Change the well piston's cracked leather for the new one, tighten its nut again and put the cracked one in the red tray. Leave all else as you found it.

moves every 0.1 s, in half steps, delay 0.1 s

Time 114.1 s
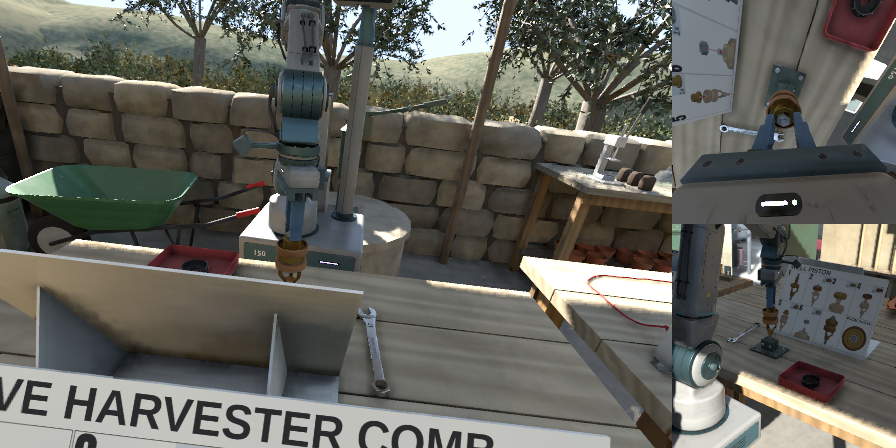C523 R486567389500600500459500591026e478476471

R500500500500380500500
R500500500501380502500
R500500500501382502500
R500500500500382500500
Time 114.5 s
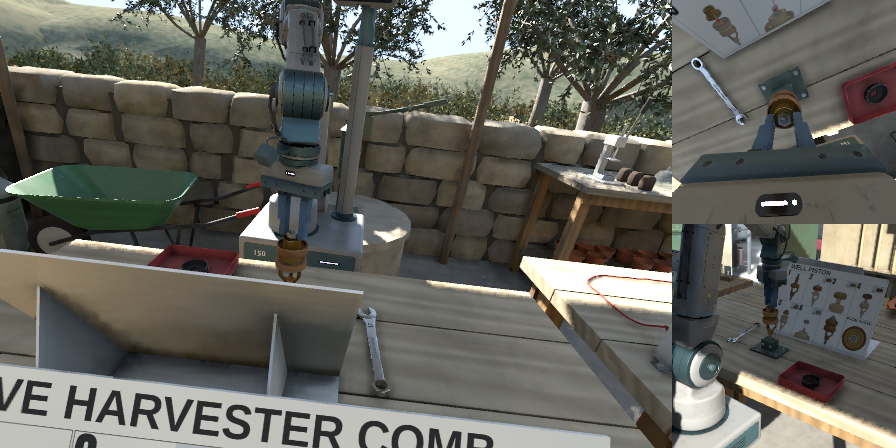C523 R486568389500600500404500527026e477476471

R498498501500380500500
R498498501501380502500
R500500500501380502500
R500502500501380502500
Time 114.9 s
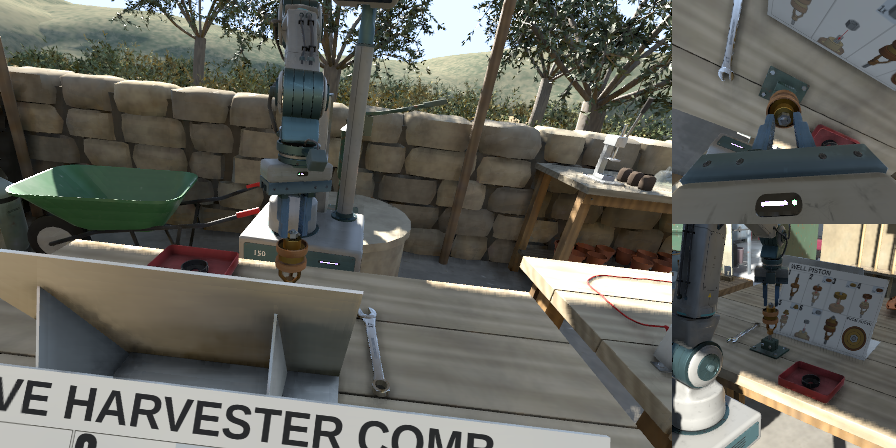C523 R486567389500600500417500444026e477476471

R500500500500380500500
R500500500500380500500
R500500500500380500500
R500500500501382502500
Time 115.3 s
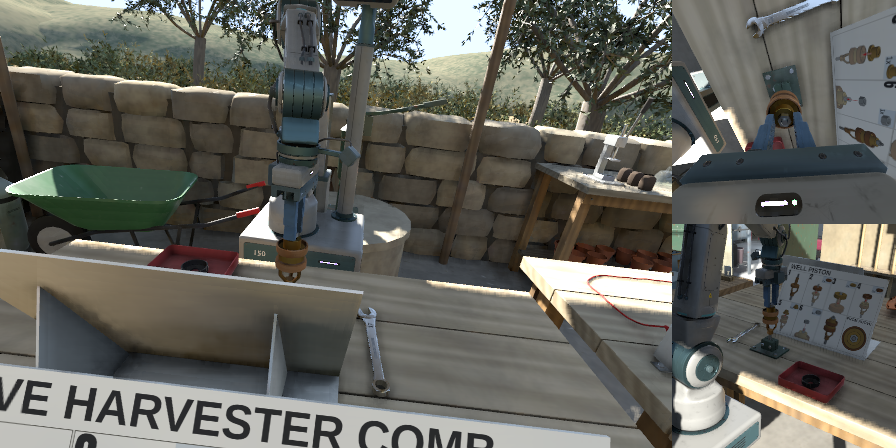C523 R486567389500600500501500400026e476476470

R500500500501382502500
R500500500500380500500e487502501
R500500500500380500500
R498500501500388500500
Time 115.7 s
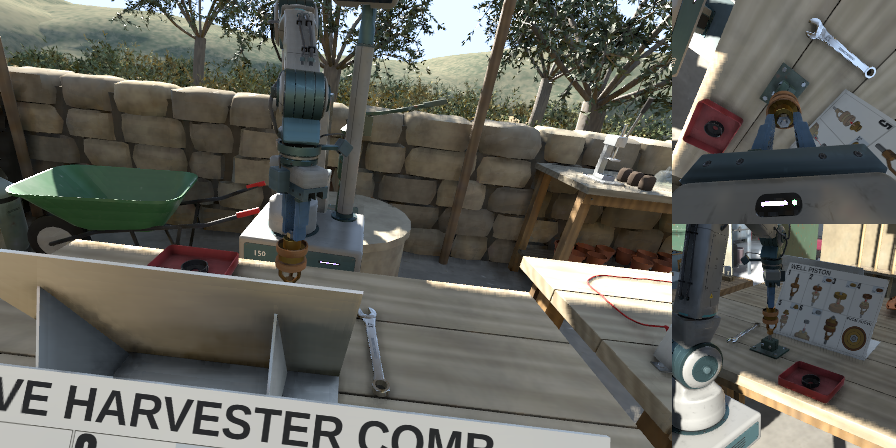C523 R486568389500600500570500428026e474476470

R500500500500428500500
R500500500
hold
hold
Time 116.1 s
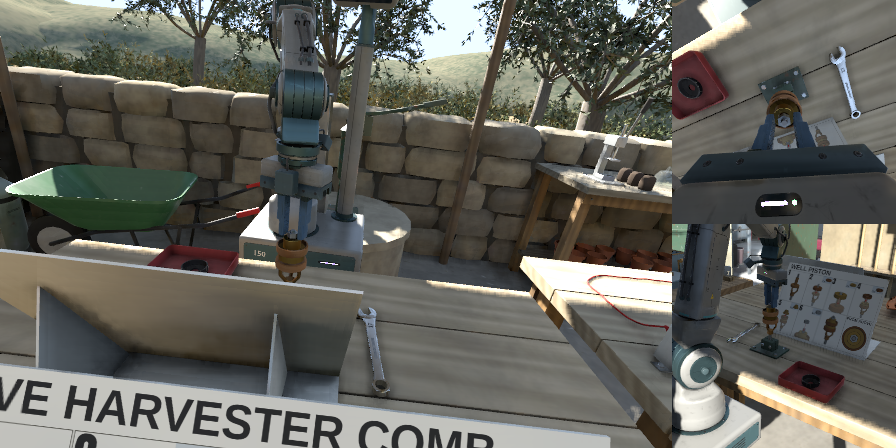C523 R486568389500600500593500464026e473476470

R500498500500500500474
hold
R500500500
hold
R500500500500526500500
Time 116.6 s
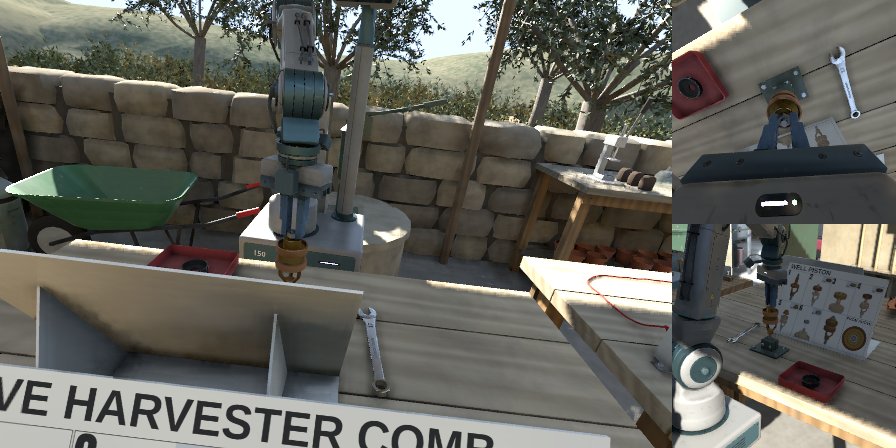C523 R486567389500600500593500464016e473476470

R500500500500572500500
R500500500500606500500
R500500500500618500500
R500500500500620500500
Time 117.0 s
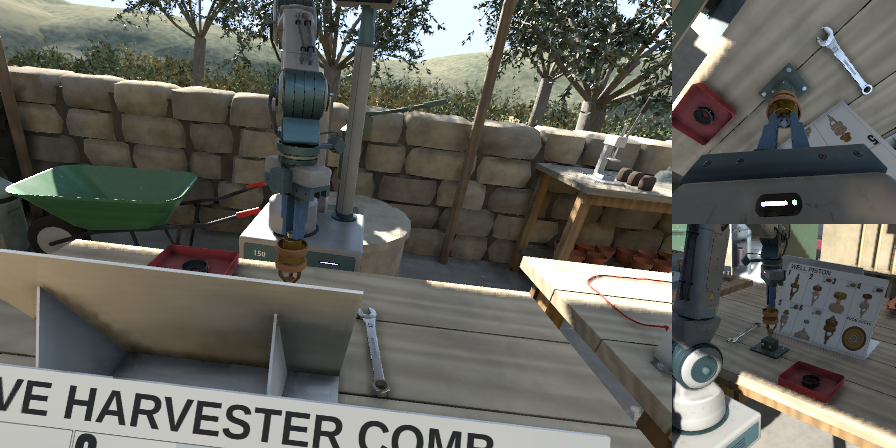C523 R486567389500600500560500420016e474476470

R500500500499620498500
R500500500499620498500
R500500500500620500500
R499500503500620500500
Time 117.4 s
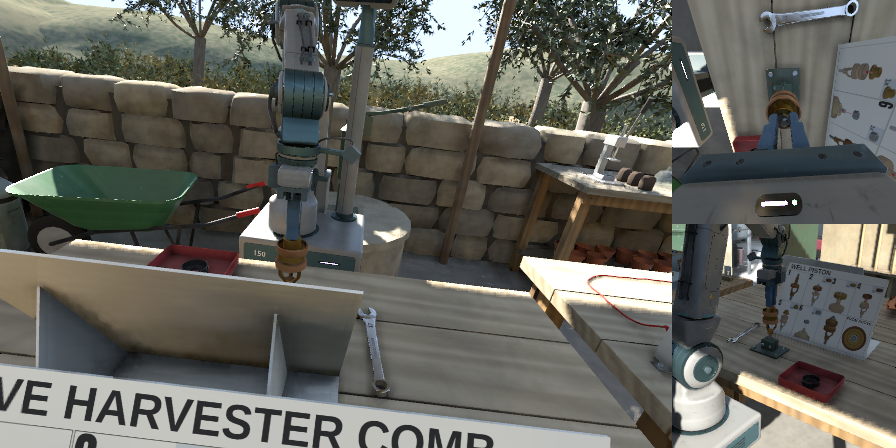C523 R486567389500600500488500401016e475476470

R499500503500620500500
R501500502500620500500
R501500502500618500500
R501500502499618498500
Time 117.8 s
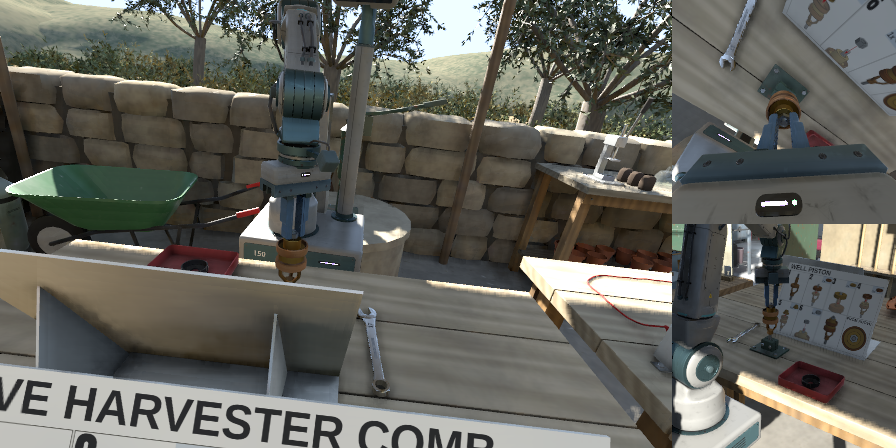C523 R486567389499600500416500446016e476476470

R501500502499620498500
R501500502501620497500
R501500502501620497500
R501500502499620498500
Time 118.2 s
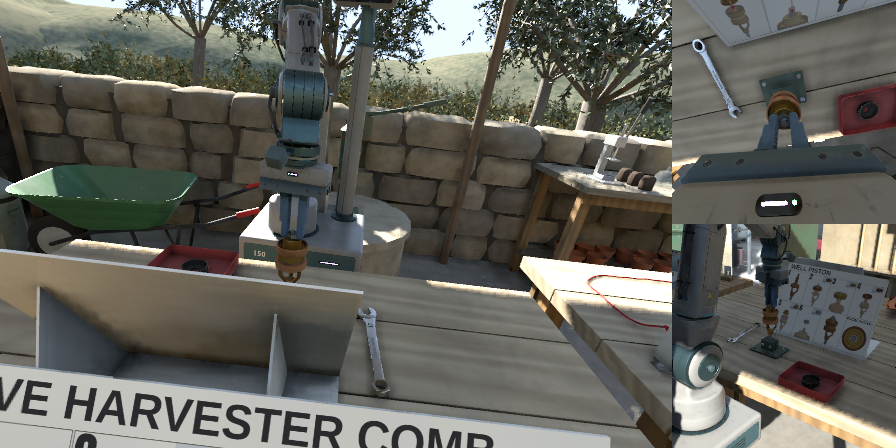C523 R486568389500600500404500529016e477476470

R501500502499620498500
R501500502499618498500
R501500502499618498500
R503500501499620498500
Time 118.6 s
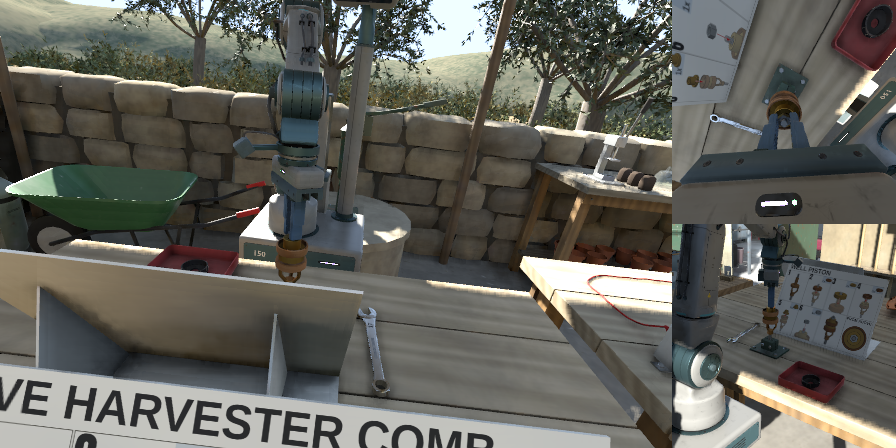C523 R486568389500600500461500592016e478476471

R503500501499620498500
R503500501499620498500
R503500501499620498500
R503500501499592498500
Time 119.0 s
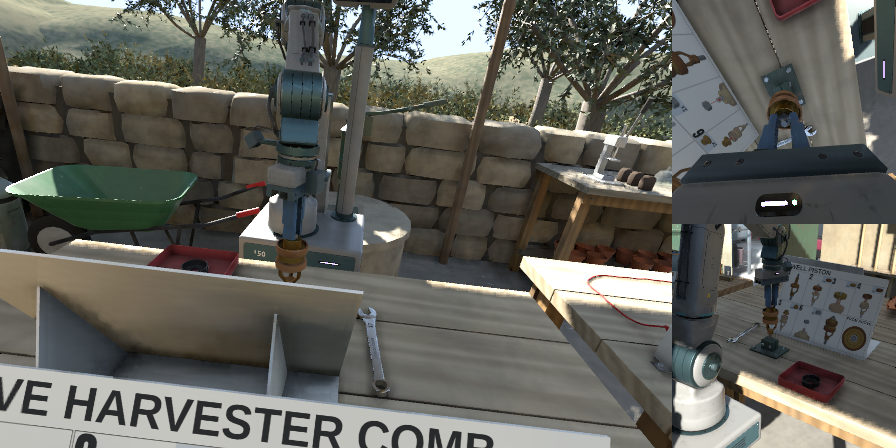C523 R486568389500600500545500589016e478476471

R503500501500546500500
R502500499500514500515
R502500499500502500510
hold
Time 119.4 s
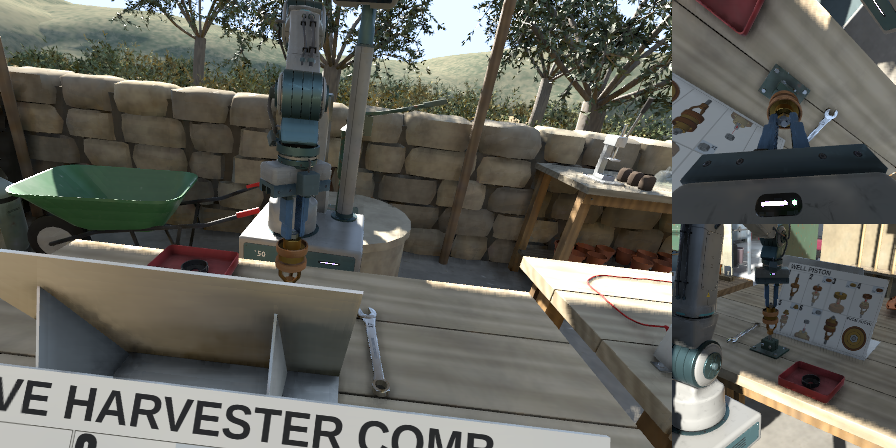C523 R486568389500600500578500562016e479476471

hold
R498500501500472500500
R498500501500426500500
R500500500500394500500
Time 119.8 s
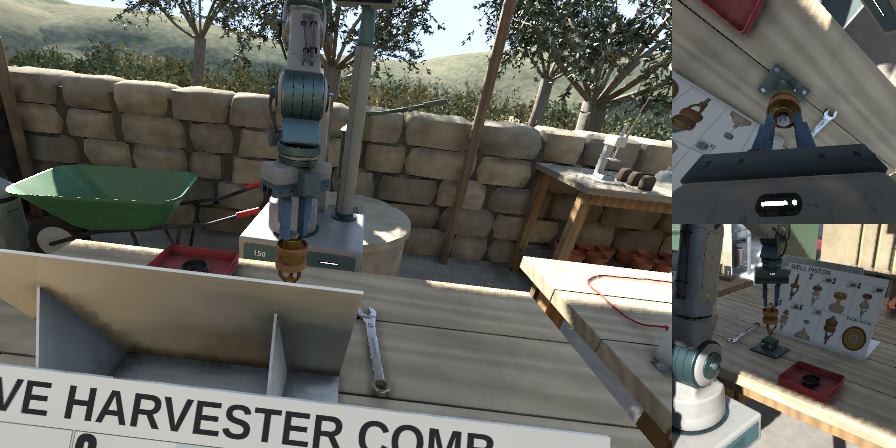C523 R486568389500600500569500573026e479476471

R500500500500382500500
R500500500500380500500
R500500500500380500500
R498500501501380502500
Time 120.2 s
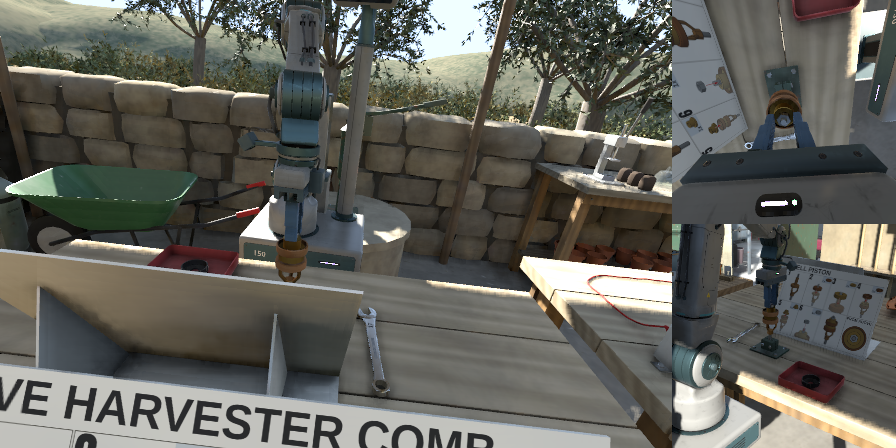C523 R487568389500600500501500600026e478476471

R500500500501380502500
R500500500500382500500
R500500500500382500500
R498500501501380502500
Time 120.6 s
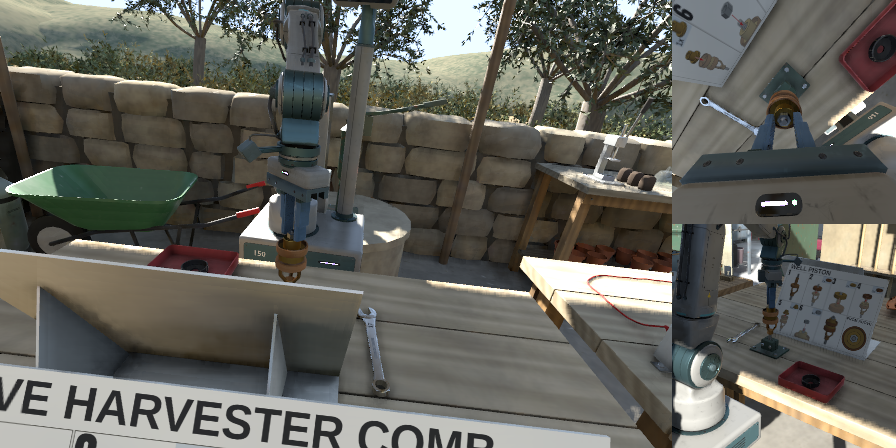C523 R486568389500600500424500565026e477476470

R500500500501380502500
R500500500500380500500
R500500500500380500500
R500500500501380502500
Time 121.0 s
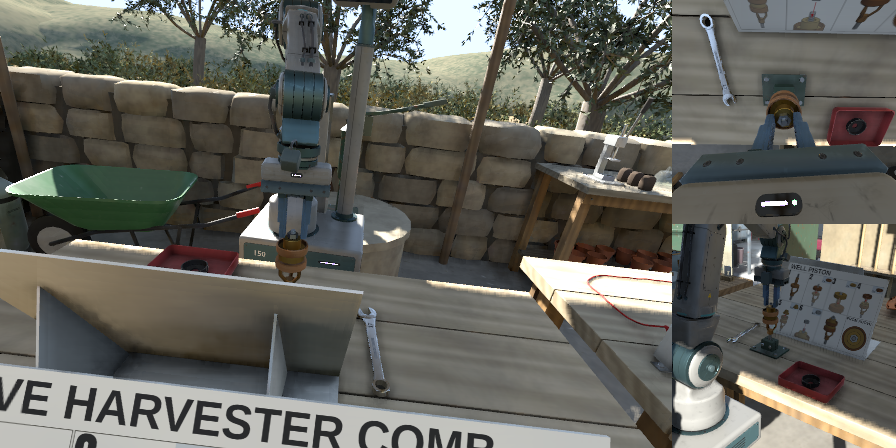C523 R486568389500600500401500484026e477476470

R500500500501380502500
R500500500500380500500
R498500501500382500500
R500500500500382500500
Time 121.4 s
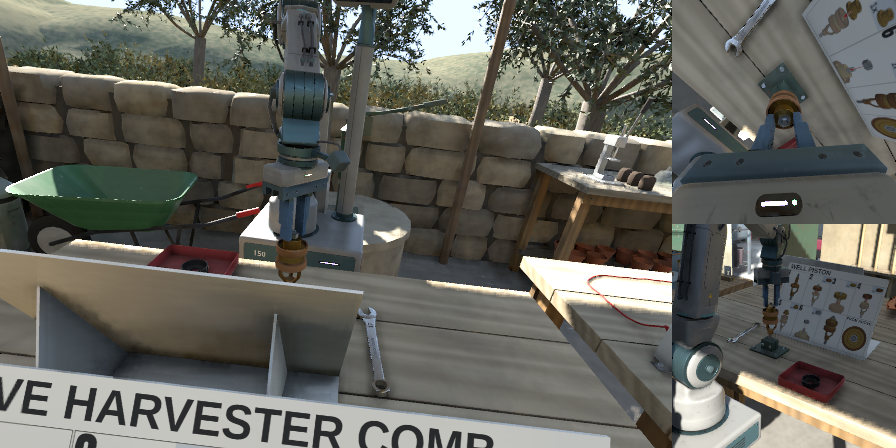C523 R486568389500600500459500409026e476476470

R500500500501380502500
R500500500501380502500
R500500500500380500500
R500498500500380500500
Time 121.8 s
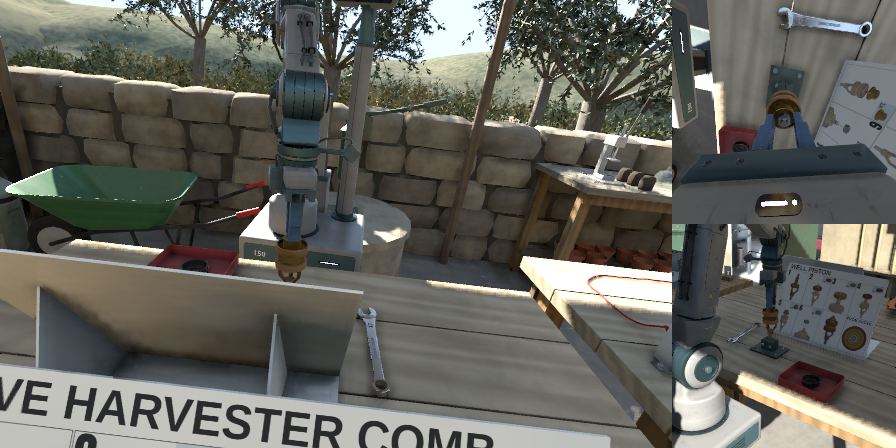C523 R486568389499600500543500410026e475476470

R500498500500380500500
R500500500500408500500
R500500500500454500500
hold
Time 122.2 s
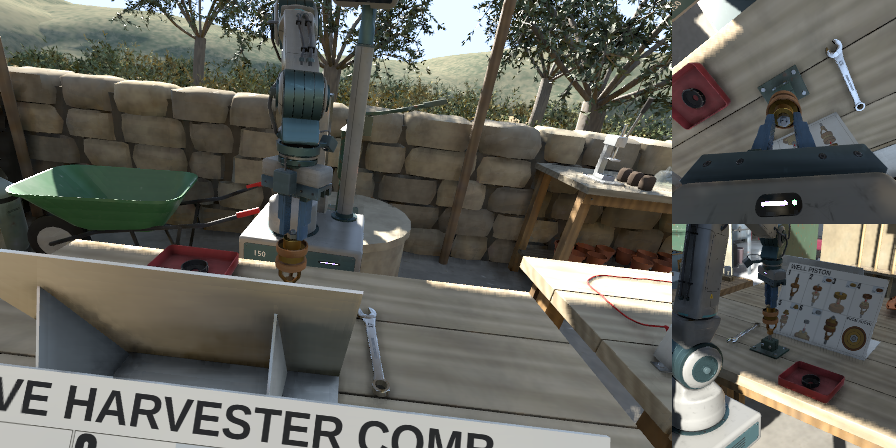C523 R486568389500600500591500458026e474476470

hold
R500500500500500500500
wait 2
R500500500500500500474
hold
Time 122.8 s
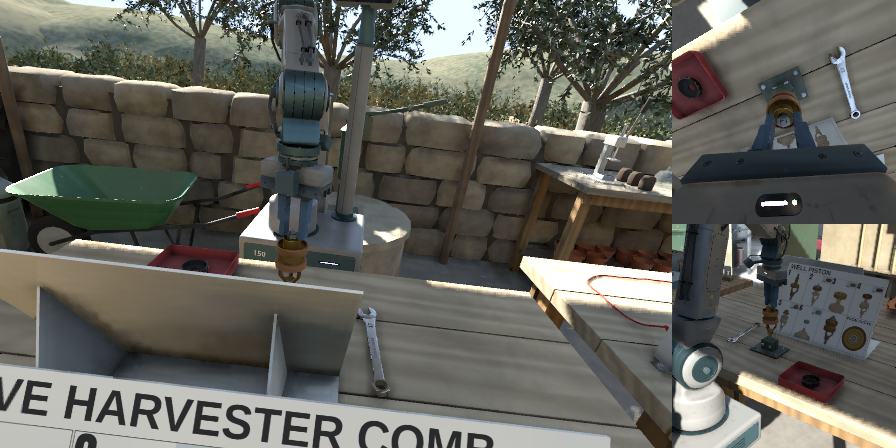C523 R486568389500600500593500464026e474476470

hold
R500500500
R500500500500526500500
R500500500500568500500
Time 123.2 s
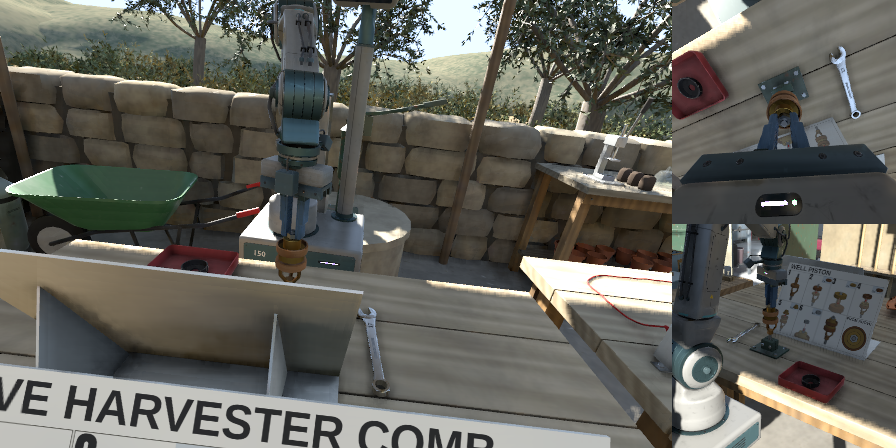C523 R486568389500600500593500462016e474476470

R500500500499600498500
R500500500499612498500
R500500500500614500500
R500500500500614500500
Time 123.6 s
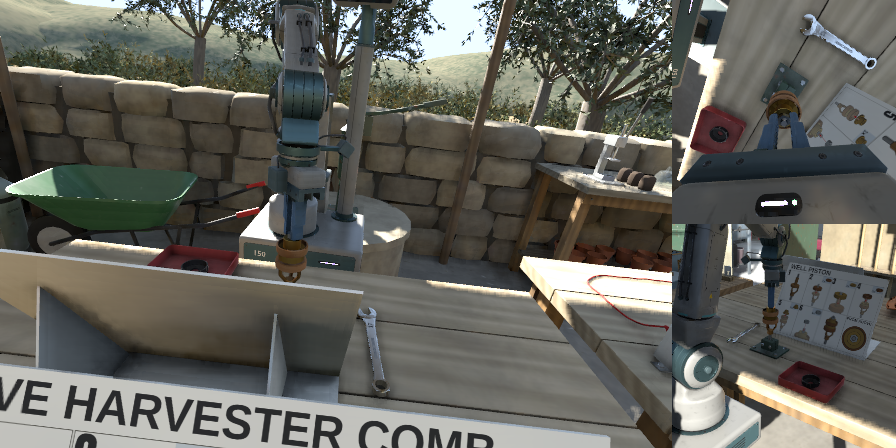C523 R486568389500600500535500406016e475476470

R500500500500614500500
R500500500500612500500
R501500502500612500500
R501500502499614498500
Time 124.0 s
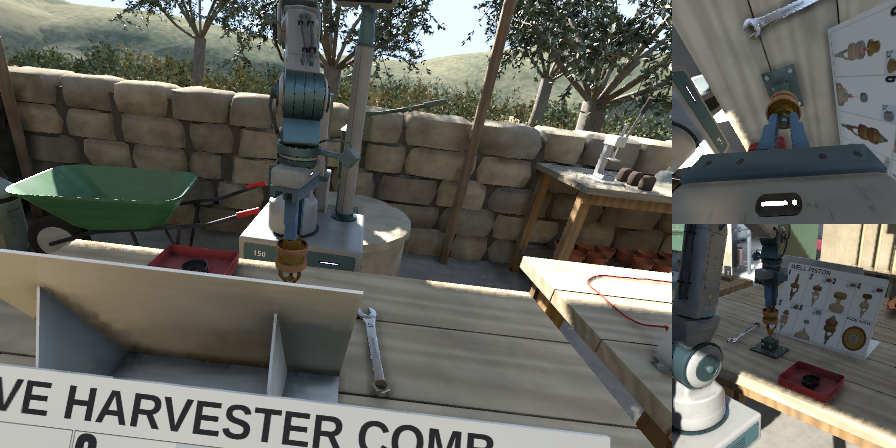C523 R486568389499600500455500411016e476476470

R501500502499614498500
R501500502500612500500
R501500502500612500500
R501500502499614498500
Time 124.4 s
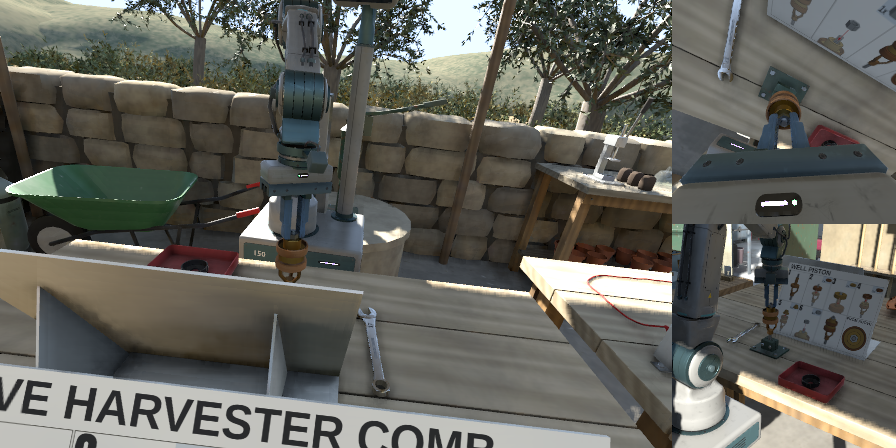C523 R486568389499600500404499472016e477476470

R501500502499614498500
R501500502501614497500
R501500502501606497500
R501500502500594500500
